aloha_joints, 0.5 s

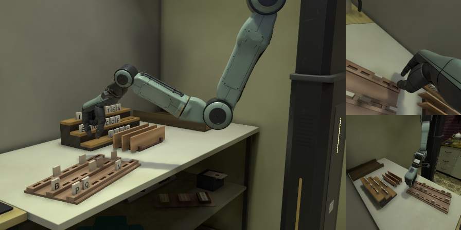R joints -30 14 103 -16 -79 21, 612 266 118, 7 0 -100, 99 12 7, 6, tips 19 38 149, 21 75 150, 8 52 89, -14 49 79. Torso joints 647. Base. Camera -456 1198 477, 59 -78 -20, -80 -60 1
[-0.530, 0.250, 1.794, -0.277, -1.376, 0.368, 0.06, 0.019, 0.038, 0.149, 0.021, 0.075, 0.150, 0.008, 0.052, 0.089, -0.014, 0.049, 0.079, 0.647, 0.000, 0.000, 0.000]

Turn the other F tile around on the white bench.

[-0.743, 0.185, 1.811, -0.360, -1.392, 0.519, 0.05, 0.019, 0.038, 0.149, 0.021, 0.074, 0.150, 0.007, 0.052, 0.089, -0.014, 0.049, 0.079, 0.647, 0.000, 0.000, 0.000]
